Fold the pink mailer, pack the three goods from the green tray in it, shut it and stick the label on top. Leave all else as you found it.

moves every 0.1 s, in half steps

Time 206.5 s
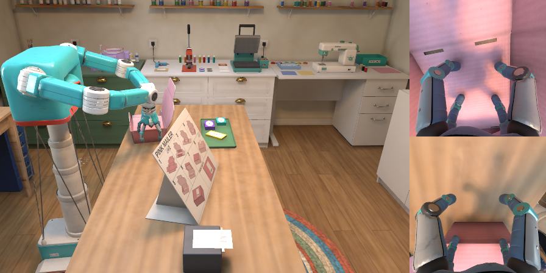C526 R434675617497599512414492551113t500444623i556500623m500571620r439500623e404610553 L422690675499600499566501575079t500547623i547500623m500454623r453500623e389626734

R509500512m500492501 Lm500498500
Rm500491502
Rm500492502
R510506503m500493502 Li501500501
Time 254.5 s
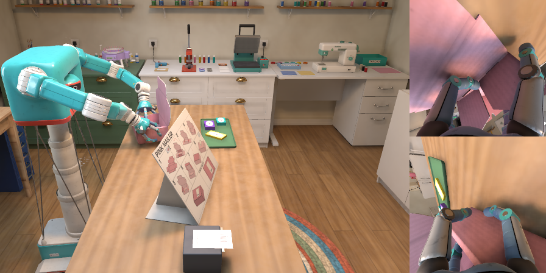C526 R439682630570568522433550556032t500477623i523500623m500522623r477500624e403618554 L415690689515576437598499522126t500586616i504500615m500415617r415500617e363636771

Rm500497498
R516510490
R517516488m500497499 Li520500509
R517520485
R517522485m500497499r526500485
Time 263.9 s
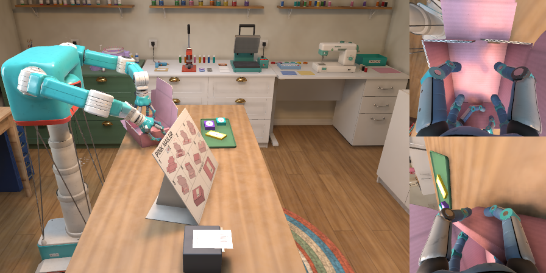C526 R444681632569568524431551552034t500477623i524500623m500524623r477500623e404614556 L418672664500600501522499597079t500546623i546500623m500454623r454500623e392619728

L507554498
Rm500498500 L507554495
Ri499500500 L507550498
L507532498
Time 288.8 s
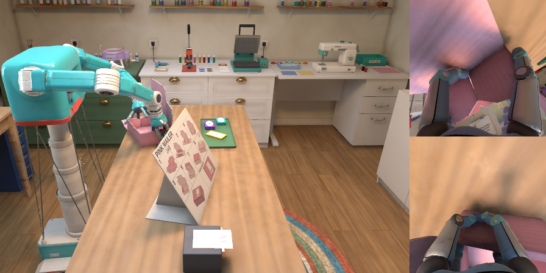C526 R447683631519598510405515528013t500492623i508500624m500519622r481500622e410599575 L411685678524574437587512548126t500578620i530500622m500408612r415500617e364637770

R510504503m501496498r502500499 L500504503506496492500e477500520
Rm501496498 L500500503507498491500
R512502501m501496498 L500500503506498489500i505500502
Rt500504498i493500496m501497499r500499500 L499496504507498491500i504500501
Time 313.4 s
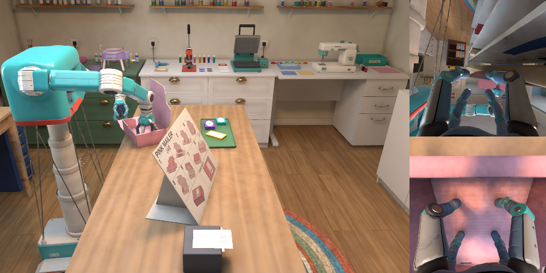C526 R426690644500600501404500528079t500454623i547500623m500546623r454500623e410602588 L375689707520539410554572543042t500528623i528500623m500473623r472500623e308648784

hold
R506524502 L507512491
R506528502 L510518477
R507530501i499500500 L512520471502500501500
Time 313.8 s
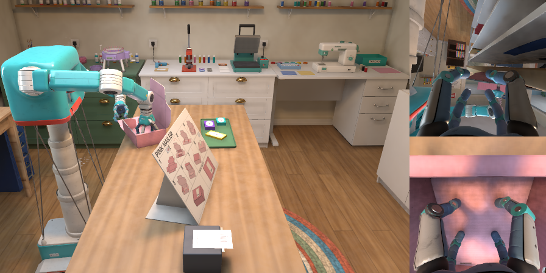C526 R426690645500600501404500528079t500454623i547500623m500546623r454500623e410602588 L375690704520539410554572543042t500528623i528500623m500473623r472500623e309650783

Rr498500501 L513518474
L510514487
L507510498
Ri499500501
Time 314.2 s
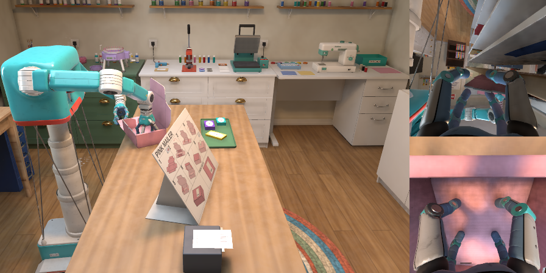C526 R426690644500600501404500528079t500454623i547500622m500547623r454500622e410603587 L376692701520540410554572544042t500528623i528500623m500473623r472500623e311652781

Rr498500502
hold
Ri498500501r497500502
hold
R507530501m500500501 L508506503
hold
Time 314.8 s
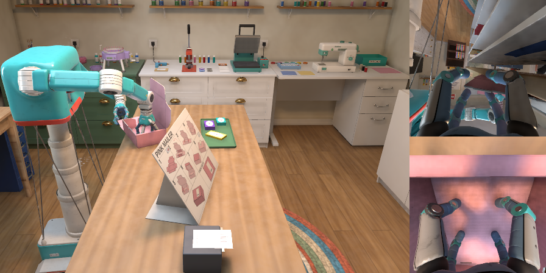C526 R426690645500600501404500528079t500454623i547500623m500546623r455500623e410603587 L376692701520540410554572544042t500528623i528500623m500473623r472500623e311652781

Ri497500502r496500502
hold
hold
Rr495500502 Lt500495500i494500500m500506500r505500500
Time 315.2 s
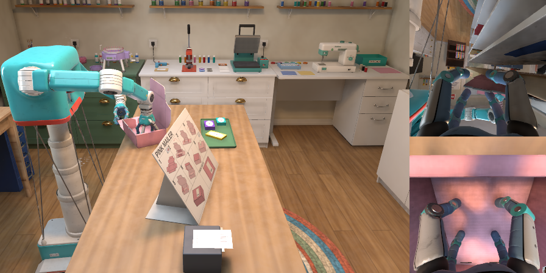C526 R426689645500600501404500528079t500454623i547500623m500546623r455500623e410603587 L376692701520540410554572544042t500528623i528500623m500473623r472500623e311652781

R507532501r495500501 L507506501
Ri496500501r494500501 Lt500495500r505500500
Lt500495500i494500500m500506500r506500500
Rr493500501 Lt500495500i494500500m500506500r505500500
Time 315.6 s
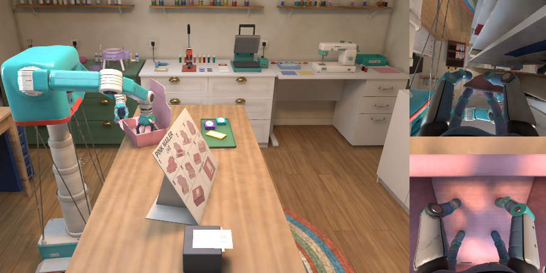C526 R426689645500600501404500528079t500454623i547500623m500546623r455500623e410603588 L376692701520540410554572544031t500522623i522500624m500478623r477500623e312652781

Lt500495500i494500500m500506500r506500500
Lt500495500i494500500m500506500r506500500
Ri495500501r492500501 Lt500495500i494500500m500506500r506500500
Lt500495500i494500500m500506500r506500500
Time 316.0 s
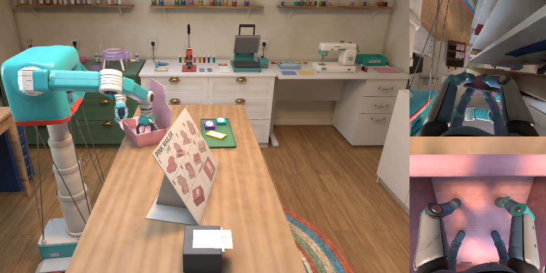C526 R426689645500600501404500528079t500454623i547500623m500546623r455500623e410603588 L376692701520540410554572544018t500516623i515500624m500485624r483500624e312652781

Lt500495500i494500499m500506499r506500499
Ri495500500 Lt500495500i493500499m500506499r506500499
Rr491500501 Lt500495500i496500499m500506499r501500499
Ri494500500 Lt500495500i499500499m500504500
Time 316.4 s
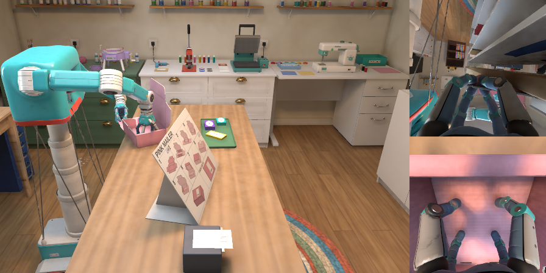C526 R426689645500600501404500528079t500454623i547500623m500546623r455500623e410603588 L376692701520540410554572544007t500511623i511500624m500490624r487500624e312652781

Lt500497498i493500496m500505497r506500497
Rm500499500r490500501 Lt500491494i484500491m500514491r515500493
Lt500486490i476500485m500522484r522500487
Lt500485490i476500484m500523483r523500485
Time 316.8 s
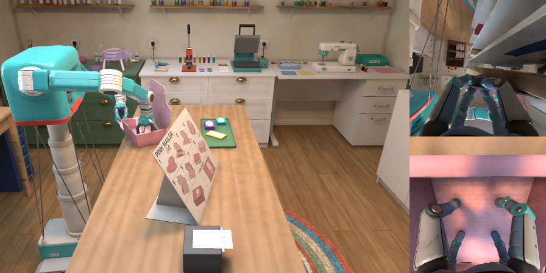C526 R426690645500600501404500528079t500454623i547500623m500546623r455500623e410603587 L376692701520539410554572543005t500509622i510500623m500491623r488500623e312652781

Ri493500501r489500501 Lm500523484
Li477500485
Lt500487492
hold
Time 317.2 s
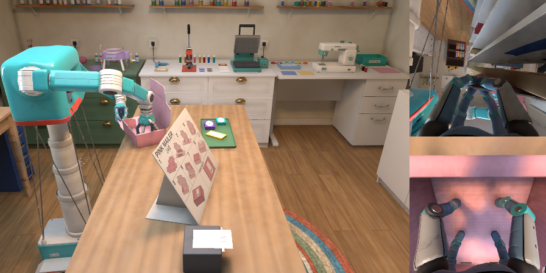C526 R426690645500600501404500528079t500454623i547500623m500546623r455500623e410603587 L376691701520539410554572543004t500508622i509500623m500491623r489500623e311652781

Ri493500501r489500501 L507500501506500505500
L510478497514500508500e487458533
Rr488500501 L513462493521500512500
L516458490524500514500i479499486r520499488
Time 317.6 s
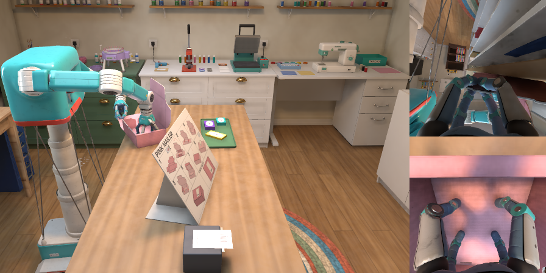C526 R426690645500600501404500528079t500454623i547500623m500546623r455500623e410603587 L377686700518547414551571549003t500508622i508500623m500492623r491500622e316647785

Ri493500501 L517456485526500515500
L519458482529500518500
L522460479531500519500i480499487r517499489
Ri492500501r487500501 L523462475532500518500
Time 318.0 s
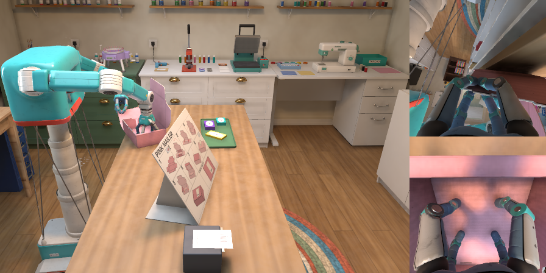C526 R426689645500600501404500528079t500454623i547500623m500546623r455500623e410603587 L379676696511566426543564563002t500508622i508500622m500492622r492500622e331637788

L525464469534500519500
L527468465535500520500
L529470464535500520500
L528474461535500520500
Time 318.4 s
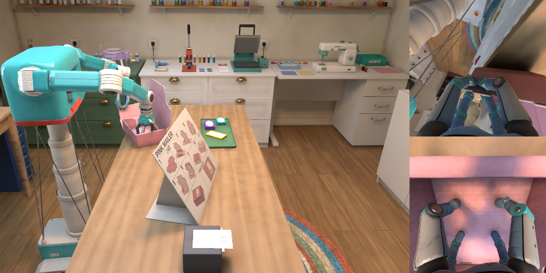C526 R426689644500600501404500528079t500454623i546500623m500546623r454500623e410603587 L382668690501583445535551578002t500508622i508500622m500492622r492500621e352634781

Rr487500500 L528478458535500520500
L530482455537500521500
L532486454534500522500
Rr487500500 L531490451531502519500
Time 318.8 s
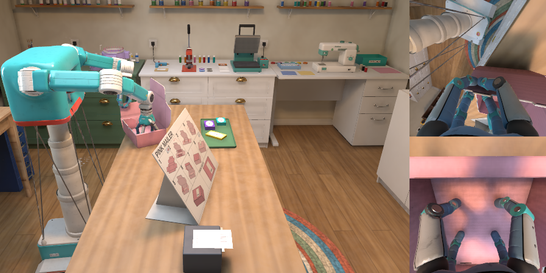C526 R426689644500600501404500528079t500454623i546500623m500546623r454500623e410603587 L387662682488594468528534590002t500508622i508500622m500492622r492500622e374628765

Rm500500499 L531494451529502518500
L532498449528500517500
R508532503r487500501 L529502454523500513500i480499488m501521485r517499489
Rm500500501 L523506465518502509500i480499488m501521485r517499489
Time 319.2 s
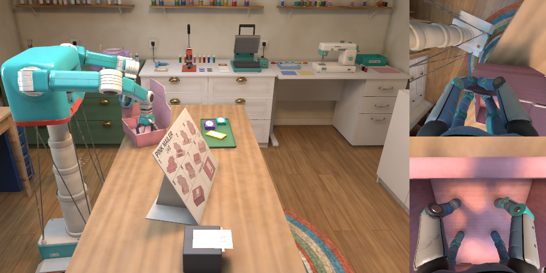C526 R426690644500600500404500528079t500454623i546500623m500546622r453500623e410603588 L392660674478597485525520595002t500508622i508500622m500492622r492500622e386622747

L517510472514502508500i481499488m501522485r517499489
Rm500500501 L515510474511500509500i481499487m502522484r517499488e516482464
Ri493500500 L518512474511500509500i481499487m502522484r517499488e516474467
L517512472511500509500i481499487m502522484r517499488e516474464
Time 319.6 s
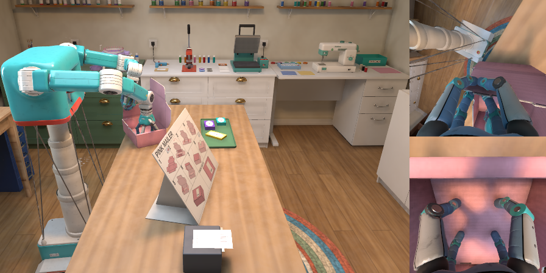C526 R426690644500600500404500528079t500454623i546500623m500546623r454500623e410603587 L395660669472596497525510596002t500508622i508500622m500492622r492500621e390618738

L515510478508502506500i480499487m502522484r517499489e511480473
Ri494500500 L510508485503502502500i480498487m502522484r517499489
Lt501488493i480498487m502522484r517498489
Lt501488493i480498488m502523484r518498489
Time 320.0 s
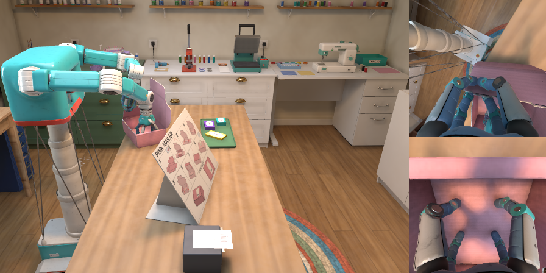C526 R426690644500600501404500527079t500454623i546500623m500546623r454500623e410603587 L396660668470595502525506597002t500508622i508500622m500492623r492500622e392615733

Lt501488493i480498488m502523484r518498489
Ri494500501 Li480498487m502523483r518498488
L507506491t501488493i480498487m502523483r518498488
Rm500501500 Lt501488493i480498487m502523483r518498488
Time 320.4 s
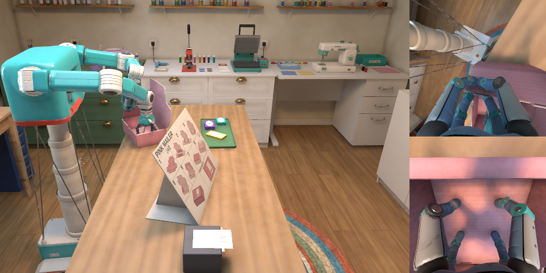C526 R426690644500600501404500527079t500454623i546500623m500546623r454500623e410603587 L396660667470595502525506597002t500508622i508500622m500492623r492500622e392615733

Rr486500501 Lt501488493i480498487m502523483r518498488
Lt501488493i480498487m503523483r518498488
Lt501488493i480498487m503523483r518498488
Rr486500501 Lt501488493i480498488m503523483r518498488
